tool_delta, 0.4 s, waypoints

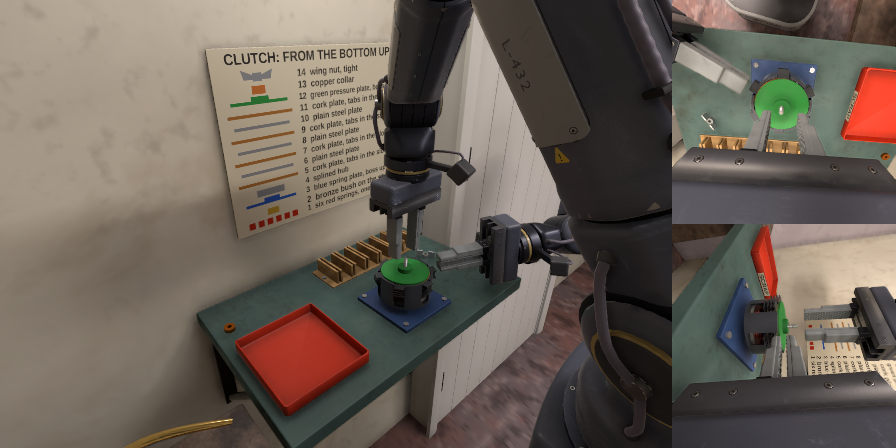R 172 332 533, -98 12 -14, -12 -99 -2, 6. L 99 295 522, 0 100 0, -78 0 -62, 32. Base. Camera 408, -2 43 90, 100 4 0

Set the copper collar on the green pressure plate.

R500500500500500500502 L467565496500500500504 B500500500
